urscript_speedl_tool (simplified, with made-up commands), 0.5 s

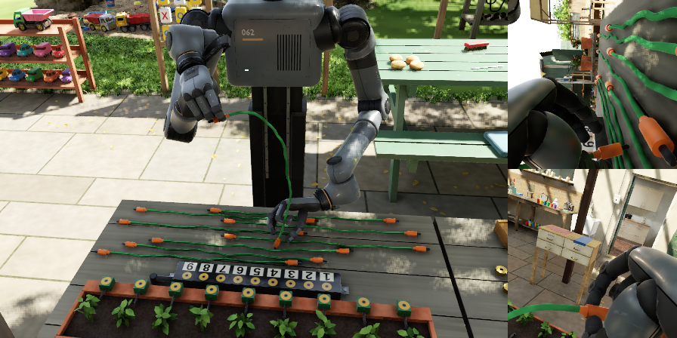R -84 423 808, 40 86 -33, -6 -33 -94, 1, tips 17 33 107, 25 56 108, 6 45 64, -14 43 56. L 46 833 907, -49 60 -63, 87 27 -41, 30, tips 17 -23 124, 26 -70 125, 6 -70 124, -13 -40 67. Base. Camera 879, -2 56 83, 100 4 0

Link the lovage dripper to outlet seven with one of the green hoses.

right: speedl(in_tool([0.000, 0.000, 0.000, 0.00, 0.00, 0.00]), a=5)
right: rq_move(254)
right: set_thumb([0.000, 0.000, 0.000])
right: set_index([0.000, 0.000, 0.000])
right: set_middle([0.000, 0.000, 0.000])
right: set_ring([0.000, 0.000, 0.000])
left: speedl(in_tool([-0.003, 0.003, 0.021, 0.01, -0.01, -0.01]), a=5)
left: rq_move(185)
left: set_thumb([0.000, -0.006, -0.001])
left: set_index([0.000, 0.007, 0.000])
left: set_middle([0.000, 0.003, 0.000])
left: set_ring([0.000, 0.000, 0.000])
set_base([0.000, 0.000, 0.000])
